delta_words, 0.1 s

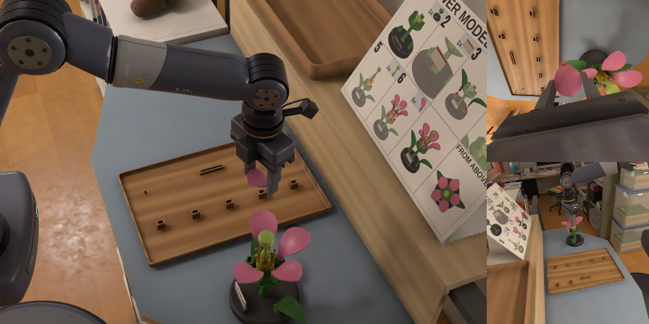R 29 873 782, 0 100 3, 65 2 -76, 49. Base. Camera 1098, 0 73 68, 100 0 0

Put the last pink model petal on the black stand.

R left 25 up 31 near 42 tipnear 1 cw 23 tipleft 1 close 10 B500500500
